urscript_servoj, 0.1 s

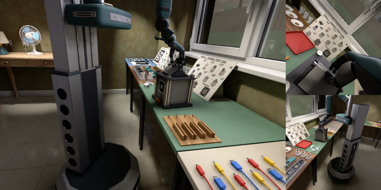R joints -34 47 133 -38 -5, 403 244 951, 3 -4 -100, 79 61 0, 22, tips 15 29 125, 24 65 125, 6 66 125. Torso joints 829. Base. Camera 524 -667 1095, -31 88 -36, 94 35 5
servoj([-0.5878, 0.8287, 2.3294, -0.6679, -0.0842])
rq_move(197)
set_thumb([0.015, 0.029, 0.125])
set_index([0.024, 0.065, 0.125])
set_middle([0.006, 0.066, 0.125])
set_torso([0.829])
set_base([0.000, 0.000, 0.0000])

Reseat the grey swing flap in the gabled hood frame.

rq_move(224)
set_thumb([0.015, 0.035, 0.125])
set_index([0.024, 0.061, 0.125])
set_middle([0.006, 0.061, 0.125])
set_base([0.000, 0.000, 0.0006])
